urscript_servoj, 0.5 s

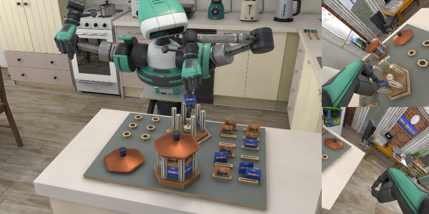R joints 147 79 -84 116 -85 105 -137, 399 -326 287, 0 0 -100, 99 -12 0, 0, tips 13 40 123, 18 51 125, 6 44 68, -10 41 60, -22 40 55. L joints -21 119 65 130 87 -87 69, 439 206 178, 2 13 -99, -99 -13 -4, 0, tips 15 -38 124, 17 -51 125, 6 -44 65, -10 -42 58, -22 -40 53. Torso joints 185. Base. Camera 1543 412 718, -85 -25 -47, -27 96 -3
servoj([2.5709, 1.3766, -1.4616, 2.0268, -1.4845, 1.8388, -2.3925]) # right
rq_move(255) # right
set_thumb([0.013, 0.040, 0.123]) # right
set_index([0.018, 0.051, 0.125]) # right
set_middle([0.006, 0.044, 0.068]) # right
set_ring([-0.010, 0.041, 0.060]) # right
set_little([-0.022, 0.040, 0.055]) # right
servoj([-0.3666, 2.0715, 1.1266, 2.2754, 1.5183, -1.5245, 1.2011]) # left
rq_move(255) # left
set_thumb([0.015, -0.038, 0.124]) # left
set_index([0.017, -0.051, 0.125]) # left
set_middle([0.006, -0.044, 0.065]) # left
set_ring([-0.010, -0.042, 0.058]) # left
set_little([-0.022, -0.040, 0.053]) # left
set_torso([0.185])
set_base([0.000, 0.000, 0.0000])

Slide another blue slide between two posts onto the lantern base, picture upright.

set_thumb([0.015, 0.043, 0.123]) # right
set_index([0.018, 0.048, 0.125]) # right
set_middle([0.006, 0.044, 0.067]) # right
set_little([-0.021, 0.040, 0.055]) # right
servoj([-0.3740, 2.0042, 1.1075, 2.3044, 1.4984, -1.4907, 1.1990]) # left
set_thumb([0.017, -0.046, 0.122]) # left
set_index([0.018, -0.048, 0.124]) # left
set_little([-0.021, -0.040, 0.053]) # left
set_base([0.000, 0.000, -0.0003])
